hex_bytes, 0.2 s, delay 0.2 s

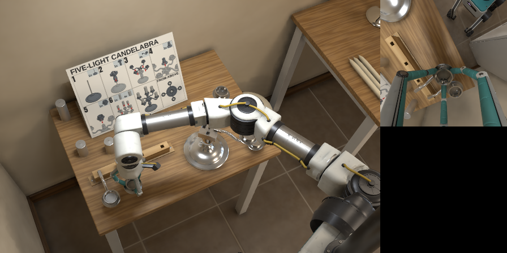R -139 1433 598, -2 100 5, -54 3 -84, 40, tips 0 -25 198, 22 13 199, -24 15 199. Base. Camera 1552, 3 86 50, 100 -4 0

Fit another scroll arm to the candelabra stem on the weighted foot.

8546EE7667F580F460DAA800800800800800800800800800800800800
